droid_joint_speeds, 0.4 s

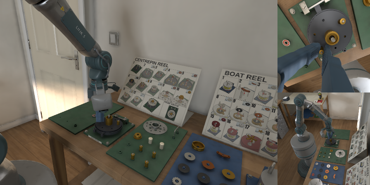R joints 56 10 127 -3 45 -137, 243 -326 62, -4 1 -100, -99 12 4, 10. Torso joints 75. Base. Camera -368 -244 431, 86 -35 -37, -35 -93 7

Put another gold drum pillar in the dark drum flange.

[0.00, 0.02, 0.00, 0.00, -0.02, 0.00, 0.91, 0.000, 0.000, 0.000, 0.000]
